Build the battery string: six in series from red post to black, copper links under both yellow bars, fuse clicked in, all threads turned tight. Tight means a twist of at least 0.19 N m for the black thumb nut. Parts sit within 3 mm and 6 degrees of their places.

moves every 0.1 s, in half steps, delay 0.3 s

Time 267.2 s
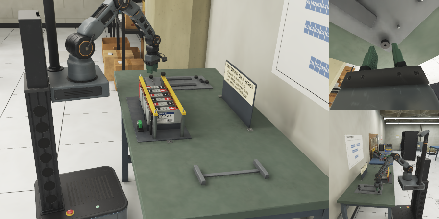C525 R489674755500600500446500416038e445564714

R494522500
R494532500
R496538501500502500500
R498534499500502500497
R500522500
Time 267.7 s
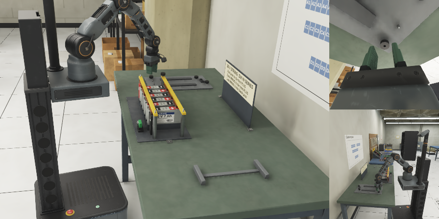C525 R488678755500600500446500416038e446566715

R502510501
R502502501
hold
R500500500500500500465
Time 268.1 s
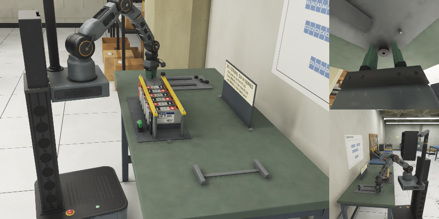C525 R488683755500600500445500416035e448569717

hold
hold
hold
hold
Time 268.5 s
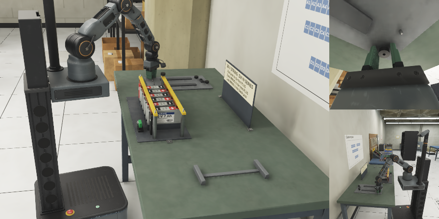C525 R488683755500600500445500416026e448569717

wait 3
R501496498
R501490498
R499474498500498500500
R498456493500494500500
R497442481500484500500
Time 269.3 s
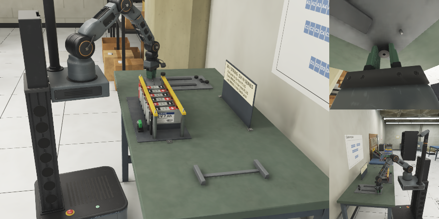C525 R488683755500600500445500416025e448569716

R495436467500470500500
R492442448499452502500
R490450431499438502500
R487456420500430500500
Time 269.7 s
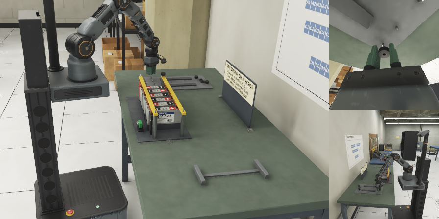C525 R488673753500600500452500412025e444561711

R486460417500426500500
R486462415498424499500
R486462415498424501500
R487460413498422501500
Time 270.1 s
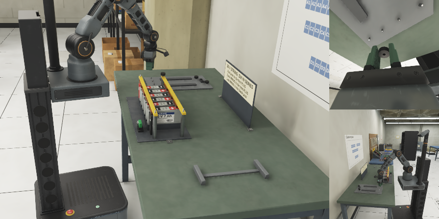C525 R486663738500600501496501400025e438551699

R487462413498422499500
R487462413500422500500
R486462415499424502500
R486462415498422501500
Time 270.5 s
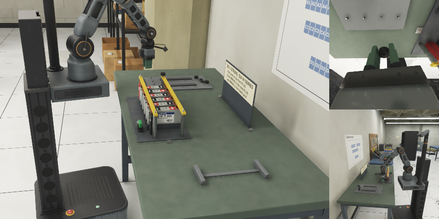C525 R483654720500600500550500414025e429544688

R486464415498424499500
R486468415498424499500
R488476418500424500500
R489494426499432502500
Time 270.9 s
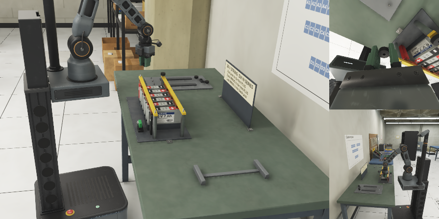C525 R481646702500600500589500454025e419539679

R491510435498442499500
R494524455498458499500
R497526472498474499500
R499522487500488500500
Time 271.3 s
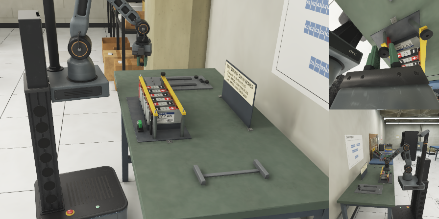C525 R478643685500600501600500504025e414538675

R500512494500496500500
hold
R500502500
hold
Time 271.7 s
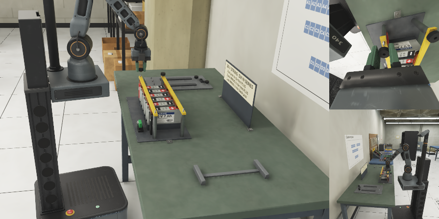C525 R478648680501600500598499521025e417539675

hold
hold
R499502502
R499504504
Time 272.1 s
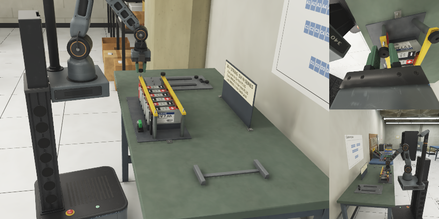C525 R478648680501600500598499521025e417539675

R499510502
R500514500
R500516500
R500514500
R500512500
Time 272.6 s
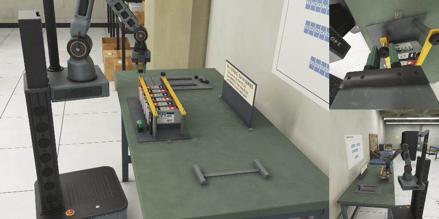C525 R478650680501600500598499520025e418539675

R500510500
R500508500
hold
R500502500
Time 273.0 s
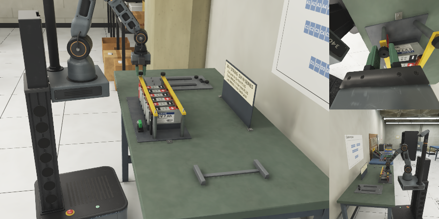C525 R477653680500600500598500521025e421540675

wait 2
R500502500500520500500
R500502500500546500500
R500502500500576500500
R500502500500596500500
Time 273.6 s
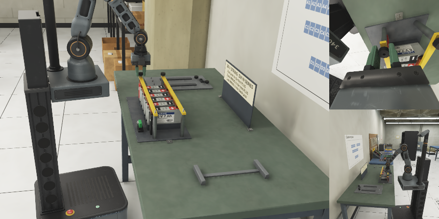C525 R477653680501600500598499519025e421540675

R500502500500606500500
R500502500500610500500
R500502500500610500500
R500502500500608500500
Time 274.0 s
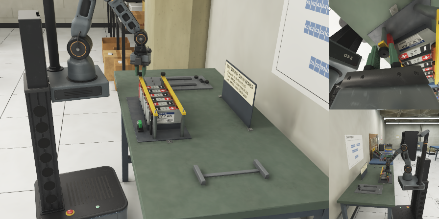C525 R477653680500600500589500454025e421540675

R500502500500610500500
R502502501500610500500
R502502501501608498500
R502502501501608498500
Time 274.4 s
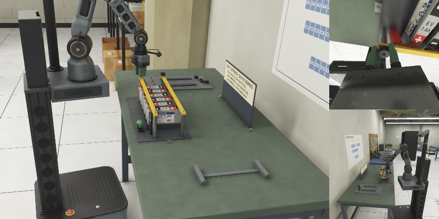C525 R477653680500600500530500404025e421540675

R502502501500608500500
R502502501500606500510
R502502501500588500503
R502502501500566500500
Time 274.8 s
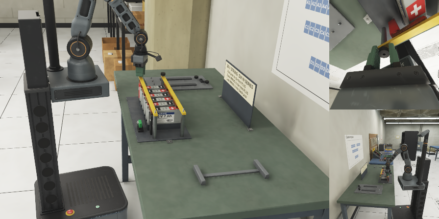C525 R477653680500600500454500411025e421540675

R502502501500536500500
hold
hold
hold
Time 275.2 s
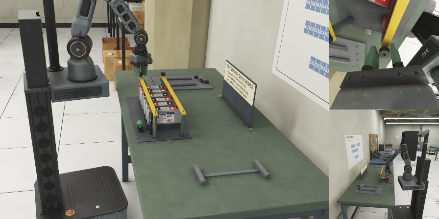C525 R478653680500600500418500442028e422540675

hold
R505502504
R508504508
R497504520
R483504531501500498500
